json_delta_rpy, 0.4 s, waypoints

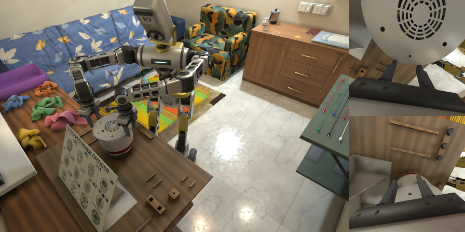R 468 -273 204, 1 -1 -100, -100 9 -1, 50. L 488 -58 206, 0 2 -100, -100 10 0, 51. Base. Camera 1123 347 927, -72 -20 -67, -24 97 -3

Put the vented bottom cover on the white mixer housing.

{"right": {"position": {"x": -0.8, "y": 2.4, "z": 0.0}, "rotation": {"roll": 0.8, "pitch": 0.2, "yaw": 0.3}, "grip": 0.45}, "left": {"position": {"x": 0.0, "y": -1.2, "z": -0.1}, "rotation": {"roll": -0.8, "pitch": 0.0, "yaw": 0.4}}}
